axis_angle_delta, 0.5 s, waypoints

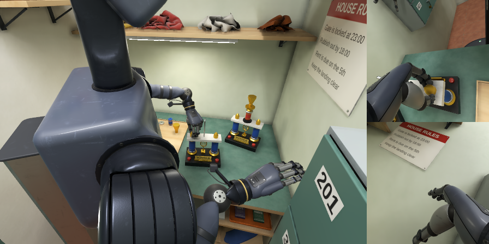R 469 -83 1138, 84 -2 -54, 54 -2 84, 96, tips 15 -12 123, 21 106 124, 4 106 125, -13 107 122, -28 104 102. L 362 428 969, 0 0 -100, -19 98 0, 19, tips 14 -30 124, 24 -64 125, 6 -63 125, -10 -43 58, -22 -41 53. Base. Camera 78 -360 1602, 24 80 -55, 96 -29 -1

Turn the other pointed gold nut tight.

right position: 0.0 0.0 0.0; thumb: 0.0 0.0 0.0; index: 0.0 0.0 0.0; middle: 0.0 0.0 0.0; ring: 0.0 0.0 0.0; little: 0.0 0.0 0.0
left position: 0.0 -0.1 0.0; rotation: 0.02 0.00 1.00 19.5; gripper: 2.4; thumb: 0.0 0.2 0.0; index: 0.0 -0.3 0.0; middle: 0.0 -0.3 0.0; ring: 0.0 0.1 0.0; little: 0.0 0.0 0.1
base: 0.0 0.0 0.0
